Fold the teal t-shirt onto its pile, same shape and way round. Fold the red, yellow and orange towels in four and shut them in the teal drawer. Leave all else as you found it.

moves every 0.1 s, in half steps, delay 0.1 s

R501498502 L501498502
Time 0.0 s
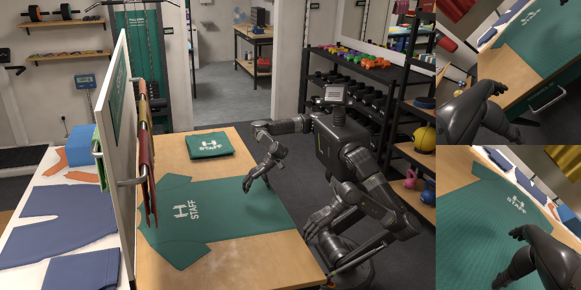C527 R541741606500600500401500483096t515488623i521606624m504606625r487607622l472604602e552699689 L595744527500600500599500517096t515512623i521394624m504394625r487393622l472396602e683739529

E490494
E466479
E433458
E401438
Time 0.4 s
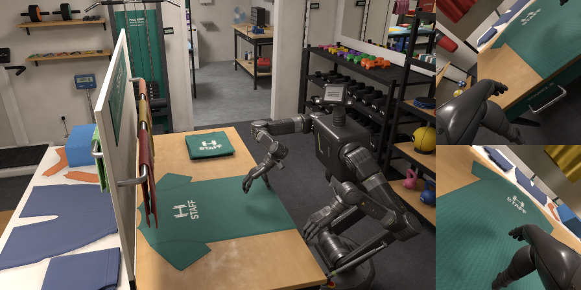C527 R541741606500600500401500483096t515488623i521606624m504606625r487607622l472604602e552699689 L595744527500600500599500517096t515512623i521394624m504394625r487393622l472396602e683739529

E379424
E372419
E382425
E407441
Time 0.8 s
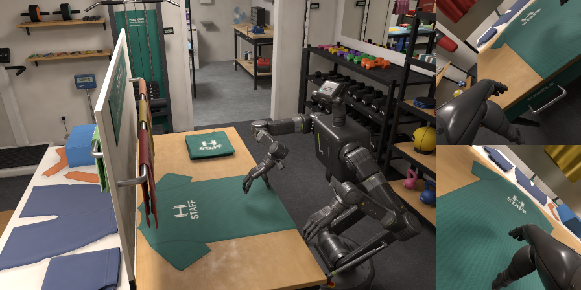C527 R541741606500600500401500483096t515488623i521606624m504606625r487607622l472604602e552699689 L595745527500600500599500517096t515512623i521394624m504394625r487393622l472396602e683739529

E441463
hold
hold
hold
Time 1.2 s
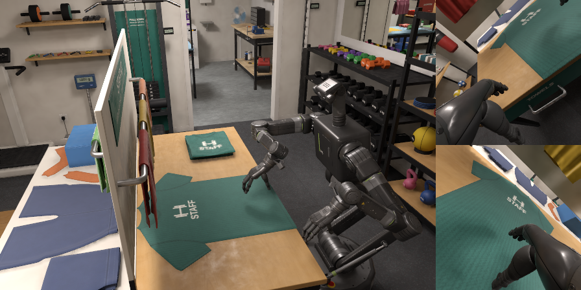C527 R541741606500600500401500483096t515488623i521606624m504606625r487607622l472604602e552699689 L595745527500600500599500517096t515512623i521394624m504394625r487393622l472396602e683739529

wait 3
E499500
E484499
E456496
E422493
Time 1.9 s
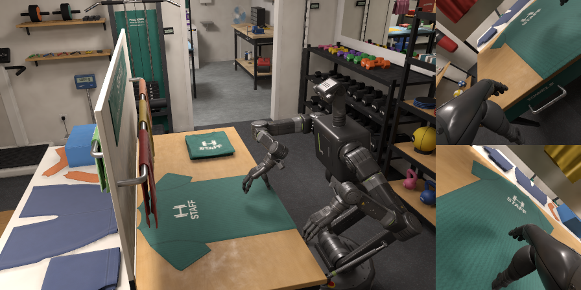C527 R541741606500600500401500483096t515488623i521606624m504606625r487607622l472604602e552699689 L595745527500600500599500517096t515512623i521394624m504394625r487393622l472396602e683739529

E395490
E382489
E387489
E410491
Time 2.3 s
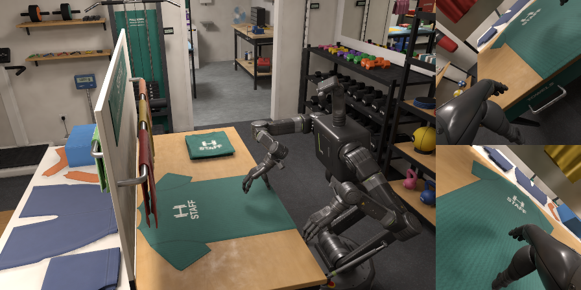C527 R541741606500600500401500483096t515488623i521606624m504606625r487607622l472604602e552699689 L595745527500600500599500517096t515512623i521394624m504394625r487393622l472396602e683739529

E444494
hold
hold
hold
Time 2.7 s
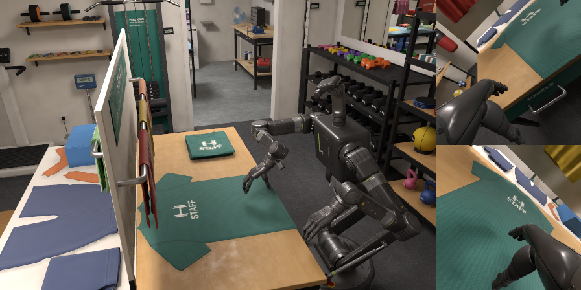C527 R541741606500600500401500483096t515488623i521606624m504606625r487607622l472604602e552699689 L595744527500600500599500517096t515512623i521394624m504394625r487393622l472396602e683739529

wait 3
E502499
E518491
E547475
E581456
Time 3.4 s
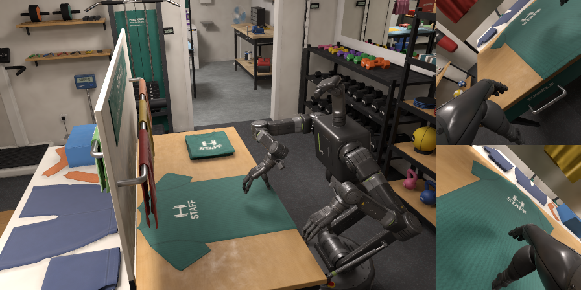C527 R541741606500600500401500483096t515488623i521606624m504606625r487607622l472604602e552699689 L595744527500600500599500517096t515512623i521394624m504394625r487393622l472396602e683739529

E607441
E619435
E611439
E588452
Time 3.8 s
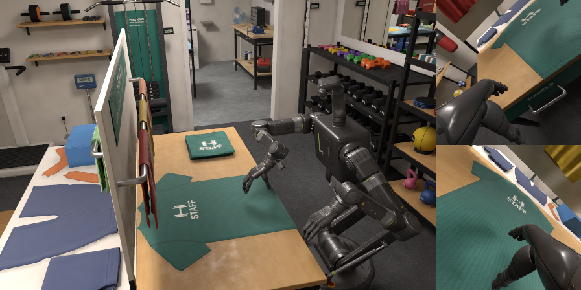C527 R541741606500600500401500483096t515488623i521606624m504606625r487607622l472604602e552699689 L595745527500600500599500517096t515512623i521394624m504394625r487393622l472396602e683739529

E553471
hold
hold
hold
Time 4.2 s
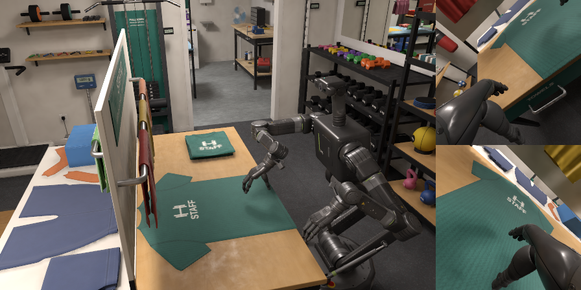C527 R541741606500600500401500483096t515488623i521606624m504606625r487607622l472604602e552699689 L595745527500600500599500517096t515512623i521394624m504394625r487393622l472396602e683739529

hold
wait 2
R502496502 L502496502
R502486502e502476500 L502486502e500494502
R502472502500500502500e508448501 L502472502500500502500e500484502
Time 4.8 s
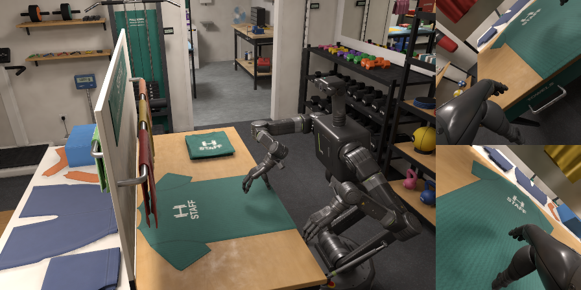C527 R541741606500600500401500483096t515488623i521606624m504606625r487607622l472604602e552699689 L595744527500600500599500517096t515512623i521394624m504394625r487393622l472396602e683739529

R502458502e514428502 L502460502e500468502
R504450503e516422503 L504450503e500458498
R502440502e516418501 L502440502e495452493
R500448502e516430501 L502448502e497454495
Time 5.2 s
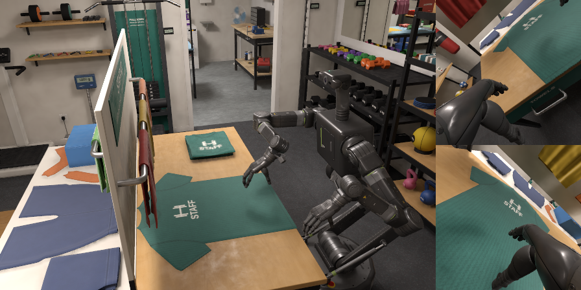C527 R541732606499600500401499483096t515488623i521606624m504606625r487607622l472604602e554685690 L595735527499600500599501517096t515512623i521394624m504394625r487393622l472396602e683733528

R500452502e514438500 L500452502e500456498
R502458502e514444500 L500456502e502456498
R500456502e512444500 L500456502e502458498
R500462502e512450498 L500460502e502460500
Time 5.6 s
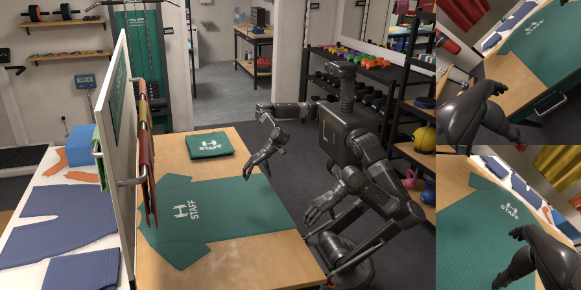C527 R541722606499600500401499483096t515488623i521606624m504606625r487607622l472604602e557671690 L595725527500600500599500517096t515512623i521394624m504394625r487393622l472396602e682723527

R500460502e512448498 L500458502e502460500
R502462502e511450498 L500460502e502460502
R500458502e511446498 L500458502e502458500
R500462502e511450498 L500462502e502460502
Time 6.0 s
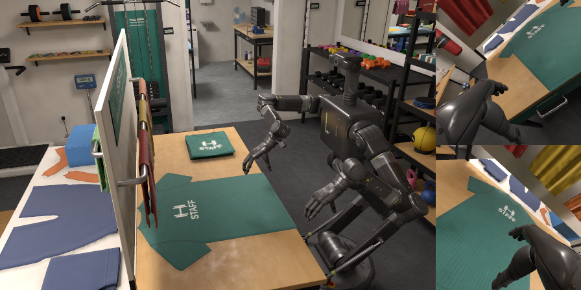C527 R541713606499600500401499483096t515488623i521606624m504606625r487607622l472604602e560660690 L595717527500600500599500517096t515512623i521394624m504394625r487393622l472396602e683714527

R500462502e509450497 L500462502e502462502
R500468502e509454497 L500466502e501464504
R500478502e507462495 L500478502500500498500e503474507
R500492502500500498500e503482494
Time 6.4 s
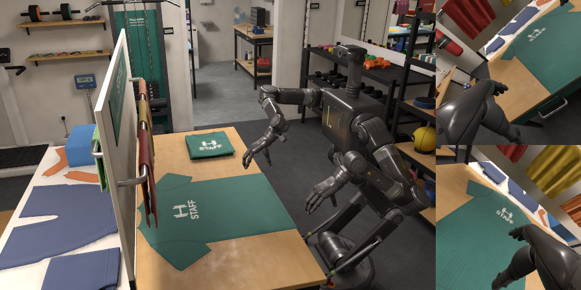C527 R541706606499600500401499483096t515488623i521606624m504606625r487607622l472604602e562649690 L595710527500600500599500517096t515512623i521394624m504394625r487393622l472396602e683706527

Re500494498 Le500500502
hold
hold
hold
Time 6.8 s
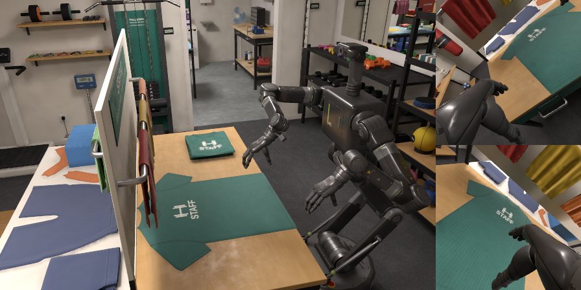C527 R541706606500600500401500483096t515488623i521606624m504606625r487607622l472604602e562647690 L595709527500600501599500517096t515512623i521394624m504394625r487393622l472396602e683704528

hold
B499503498
B497510495
B494519490
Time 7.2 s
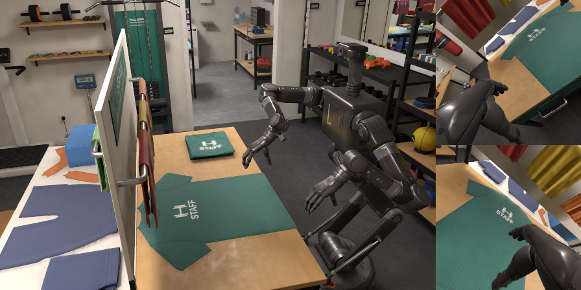C527 R541706607500600500401500483096t515488623i521606624m504606625r487607622l472604602e562647690 L595709527501600500599499516096t515512623i521394624m504394625r487393622l472396602e683704528

B491528486
B489536482
B487543478
B485549475
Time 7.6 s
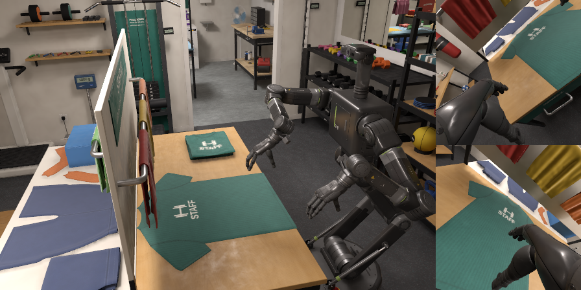C527 R546706599500600500401500488096t515488623i521606624m504606625r487607622l472604602e570647683 L596709518500600500599499512096t515512623i521394624m504394625r487393622l472396602e684704516

B484553473
B484555472
B484556472
B484555472
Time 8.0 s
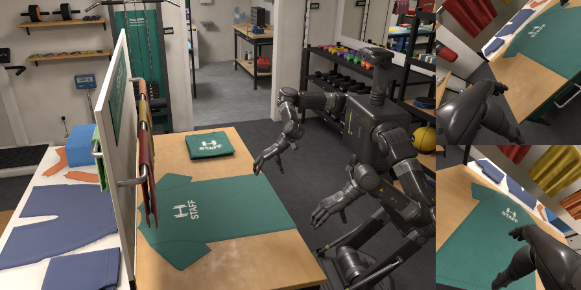C527 R553706586500600500400500496096t515488623i521606624m504606625r487607622l472604602e583647668 L596710500500600501600500504096t515512623i521394624m504394625r487393622l472396602e683704493

B485554472
B486549475
B487544478
B488537481
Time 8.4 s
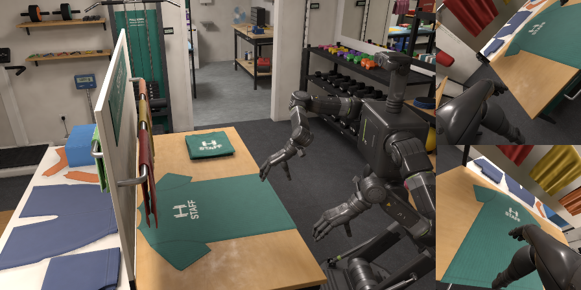C527 R558706573500600500400500504096t515488623i521606624m504606625r487607622l472604602e595647652 L594710484500600501600500495096t515512623i521394624m504394625r487393622l472396602e680704469

B490530484
B493522488
B496513493
hold
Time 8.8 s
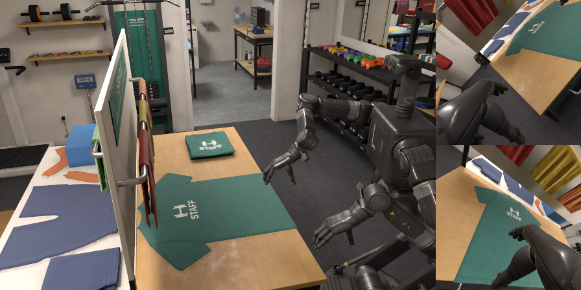C527 R561706566500600500400500509096t515488623i521606624m504606625r487607622l472604602e602647643 L593709476500600501600500491096t515512623i521394624m504394625r487393622l472396602e678704455

hold
hold
hold
hold
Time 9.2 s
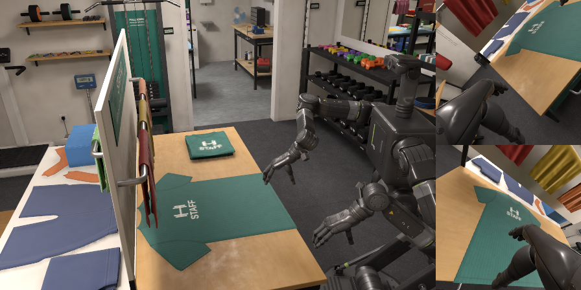C527 R561706567500600500400500509096t515488623i521606624m504606625r487607622l472604602e603647642 L593709477501600500600499491096t515512623i521394624m504394625r487393622l472396602e677704454

hold
hold
hold
R500498504
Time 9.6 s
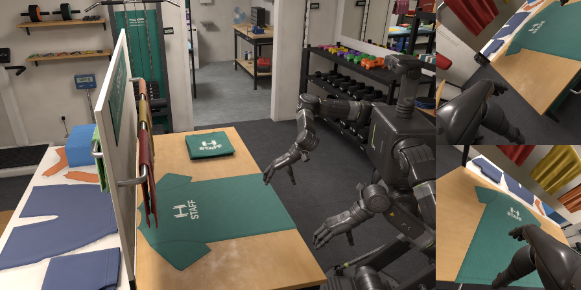C527 R561706566500600500400500509096t515488623i521606624m504606625r487607622l472604602e603647641 L593710476501600501600500491096t515512623i521394624m504394625r487393622l472396602e678704454

R502500500
R506504495496500496500
R511510489489500493500
R517514484483502488500e500506504
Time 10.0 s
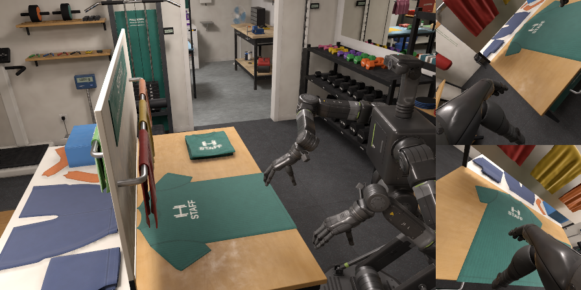C527 R561707565502600498400502509096t515488623i521606624m504606625r487607622l472604602e603647641 L593709476501600500600500491096t515512623i521394624m504394625r487393622l472396602e678704454

R524520478478502484500e500508504 Le502502500
R531524469472502479500e498516504
R540528460465504473500e499524508
R544518452459508468500e501520512
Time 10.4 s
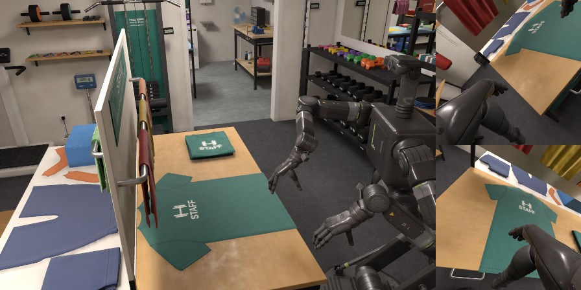C527 R568712558515597481402517509096t515488623i521606624m504606625r487607622l472604602e602650643 L593710476501600500600499491096t515512623i521394624m504394625r487393622l472396602e678705454

R547516447454512462500e501526512
R553512443448516457500e502534516
R553500441443520453500e502536516
R548484439439524450500e504538518
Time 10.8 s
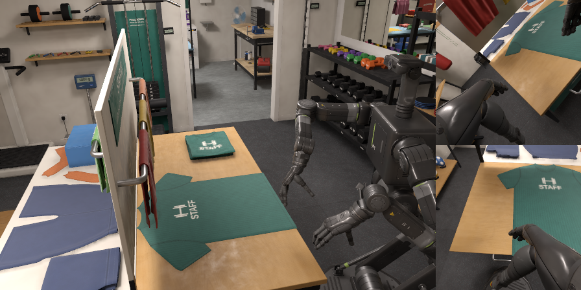C527 R579714545537577448412547507096t515488623i521606624m504606625r487607622l472604602e603656645 L593710476501600500600499491096t515512623i521394624m504394625r487393622l472396602e678704454

R540472440436530444500e506542520
R529458445434536438500e508544521
R512448455431542434500e508544519
R491440467431546430500e510546521
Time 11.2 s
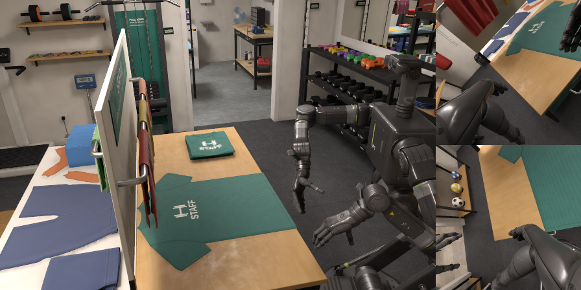C527 R586706531542526413440580495096t515488623i521606624m504606625r487607622l472604602e604664649 L593709476501600500600500491096t515512623i521394624m504394625r487393622l472396602e678704454

R468434481430552424500e512546519
R451424495428556418500e514548519
R442408504423556413500e513546511
R435398514421554405500
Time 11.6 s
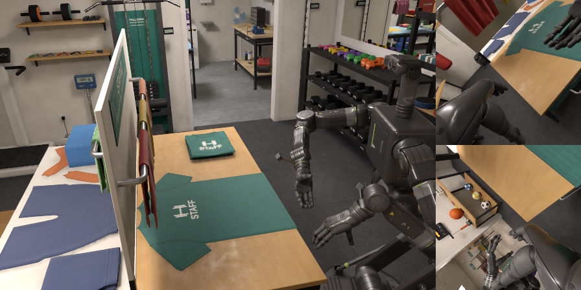C527 R577689527502464407483592464096t515488623i521606624m504606625r487607622l472604602e606673654 L593709476501600500600500491096t515512623i521394624m504394625r487393622l472396602e678704454

R428404529418552399500
R424430547422550397500e512542497
R422460562424550395500e512540495
R426494571428550394500e512538495 L500498502
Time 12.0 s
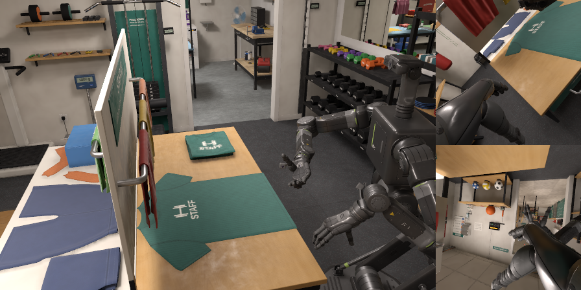C527 R559671535435445448518555419096t515488623i521606624m504606625r487607622l472604602e608681654 L593709476501600500600500491096t515512623i521394624m504394625r487393622l472396602e678704454

R441528574434546394500e514538495
R459554572440544395500e514538495
R480574568444544397500e514536495
R500586560446546401500e515536491
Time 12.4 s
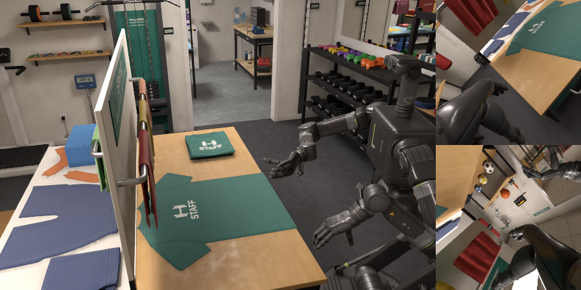C527 R546681552400500493507500400096t515488623i521606624m504606625r487607622l472604602e611689654 L593710476501600500600499491096t515512623i521394624m504394625r487393622l472396602e678704454

R509588557447550405500e517540484
R517582551446554415500e516542480
R520574544449556427500e516540478
R522566540454556436500e516536478
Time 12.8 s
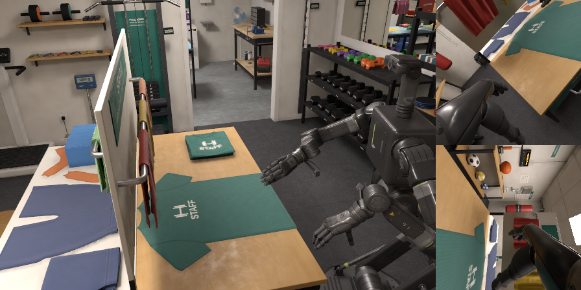C527 R549702564424564514460472413096t515488623i521606624m504606625r487607622l472604602e615697652 L593710476501600500600499491096t515512623i521394624m504394625r487393622l472396602e678704454

R527560536458554444500e516534480
R531556533463552447500e516532480
R533546527469548453500e516526482
R532542523474544458500e514522483
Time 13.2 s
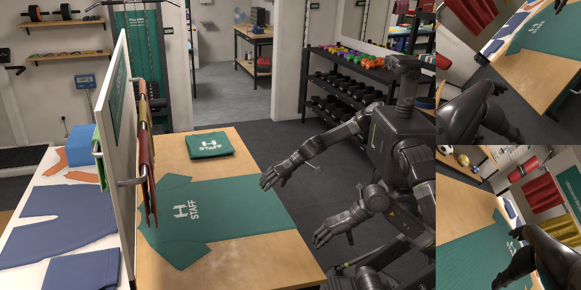C527 R556716571463592512420476445096t515488623i521606624m504606625r487607622l472604602e619704649 L593709476501600500600500491096t515512623i521394624m504394625r487393622l472396602e678704454

R530534519478538464500e513520487
R528530519483534469500e511518489
R526522516488530475500e509514489
R521518512490524481500e507512491
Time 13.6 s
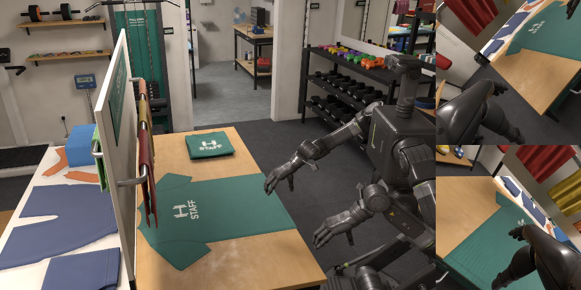C527 R564723575490599504404492472096t515488623i521606624m504606625r487607622l472604602e622709646 L593709476501600500600499491096t515512623i521394624m504394625r487393622l472396602e678704454

R515512509493516485500
R509508505495510490500
R504502504
hold
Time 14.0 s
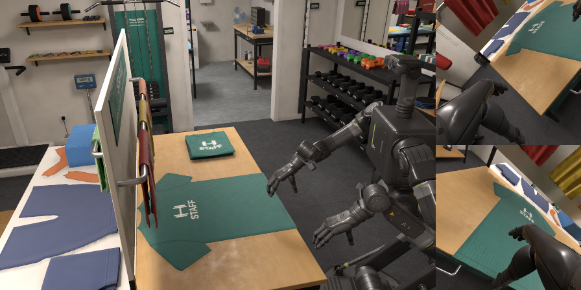C527 R567726576500600500401500483096t515488623i521606624m504606625r487607622l472604602e623711645 L593709476501600500600500491096t515512623i521394624m504394625r487393622l472396602e678704454

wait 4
R500498504
hold
hold
R500498502
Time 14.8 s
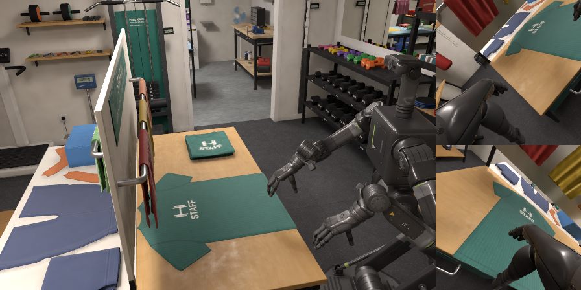C527 R567726576500600500401500483096t515488623i521606624m504606625r487607622l472604602e623711645 L593709476501600500600500491096t515512623i521394624m504394625r487393622l472396602e678704454

E498509
E494534
E489567
E484598
E480619
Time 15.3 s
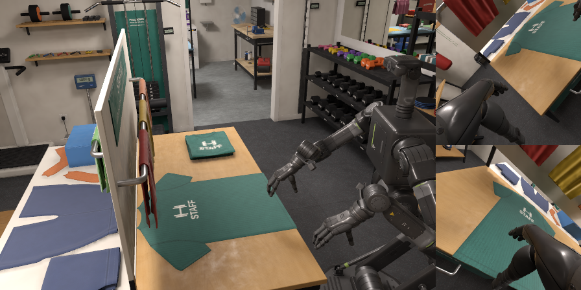C527 R567726576500600500401500483096t515488623i521606624m504606625r487607622l472604602e623711645 L593709476501600500600500491096t515512623i521394624m504394625r487393622l472396602e678704454

E479625
E480613
E485587
E491552
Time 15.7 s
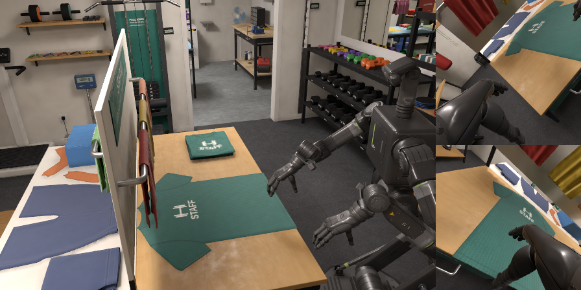C527 R567726576500600500401500483096t515488623i521606624m504606625r487607622l472604602e623711645 L593709476501600500600500491096t515512623i521394624m504394625r487393622l472396602e678704454

hold
hold
hold
hold
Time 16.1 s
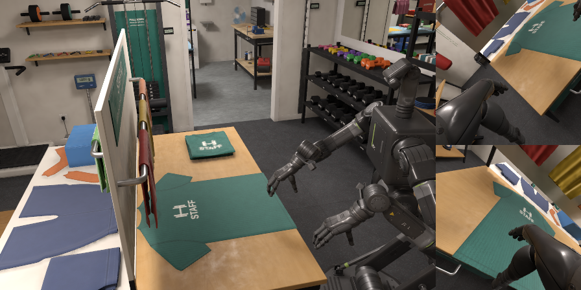C527 R567726576500600500401500483096t515488623i521606624m504606625r487607622l472604602e623711645 L593709476501600500600500491096t515512623i521394624m504394625r487393622l472396602e678704454

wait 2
R500504502t500503501i500497501m500497500r500497500l500498501
R501512504t500508501i500492501m500491500r500491500l500494503
R501518504t500512501i500489501m500488500r500488500l500492504
R501522504t500511500i500488500m500488500r500488500
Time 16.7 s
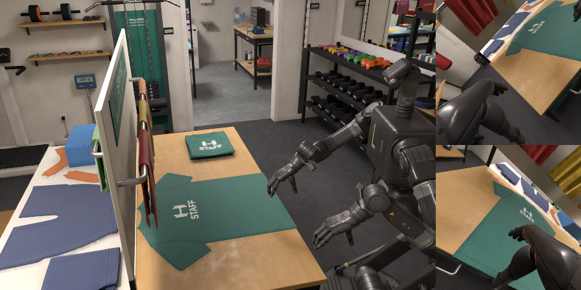C527 R567727576500600500401500483096t515491624i521602625m504603625r488603622l472602604e624712645 L593709476501600500600500491096t515512623i521394624m504394625r487393622l472396602e678704454

R501524504t500511500i500489500m500488500r500488500l501496502
R499526506500498500500t500512500i500489500m500488500r500488500l501493503
R499528506t500512500i500489500m500488500r500489500l501488503
R501530506t500512500i500495500m500498500r500495500l500490502
